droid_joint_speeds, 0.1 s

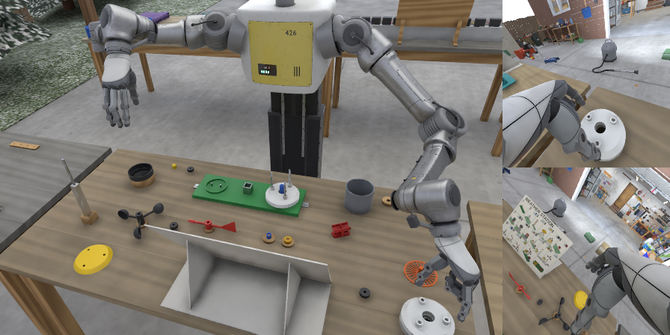R joints 53 82 -30 133 76 -78 49, 566 -300 414, 0 0 -100, 97 26 0, 104, tips 9 -10 133, 25 112 135, 6 113 135, -11 113 131. L joints 23 52 -26 87 24 -65 88, 702 524 92, 25 -21 -95, -58 -81 3, 61, tips 10 2 134, 16 -104 135, 7 -47 80, -11 -44 71. Torso joints 792. Base. Camera 1284 325 847, -75 -30 -59, -32 94 -7

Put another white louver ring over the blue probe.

[0.00, 0.00, 0.00, 0.00, 0.00, 0.00, 0.00, 0.00, 0.000, 0.000, 0.000, 0.000, 0.000, 0.000, 0.000, 0.000, 0.000, 0.000, 0.000, 0.000, 0.00, 0.00, 0.00, 0.00, 0.00, 0.00, 0.00, 0.41, 0.000, 0.000, 0.000, 0.000, 0.000, 0.000, 0.000, 0.000, 0.000, 0.000, 0.000, 0.000, 0.000, 0.000, 0.000, 0.00]
